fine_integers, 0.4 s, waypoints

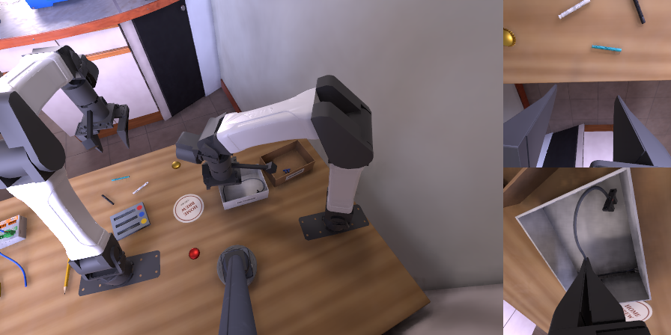R 234 -50 42, 14 1 -99, -99 9 -13, 0. L 396 296 111, 0 -1 -100, 4 100 -1, 75. Camera -92 -16 632, 52 -12 -84, -23 -97 0
23369,-5022,4231,-20460,22410,-1322,0,39638,29583,11083,-564,-31368,84,7500

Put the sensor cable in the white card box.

24187,-4454,2335,-20574,22376,-1222,1400,39644,29576,11084,-569,-31369,83,7500
